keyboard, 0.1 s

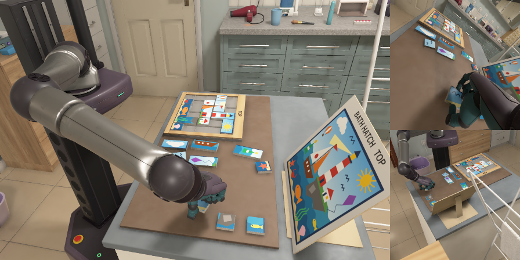R -12 543 436, 0 100 0, 52 0 85, 22, tips 17 21 106, 17 72 108, 7 44 67, -10 40 60, -21 40 54. Camera 579, -3 58 81, 100 5 0

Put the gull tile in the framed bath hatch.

> d7 r3 w29 e4 x15 middle 0 0 -2 little 0 1 -1
